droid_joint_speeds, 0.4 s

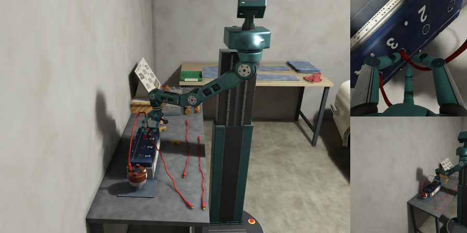R joints 118 47 45 0 -98 -51, -121 -535 173, 29 -50 -81, 27 -77 58, 29, tips 0 -29 153, 17 10 152, -17 10 152. Torso joints 824. Base. Camera 1476 -385 1069, -90 2 -44, 2 100 -1

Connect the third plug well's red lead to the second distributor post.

[0.02, -0.05, 0.12, 0.00, -0.06, -0.01, 0.80, 0.000, 0.000, 0.000, 0.000, 0.000, 0.000, 0.000, 0.000, 0.000, 0.000, 0.000, 0.000, 0.000]
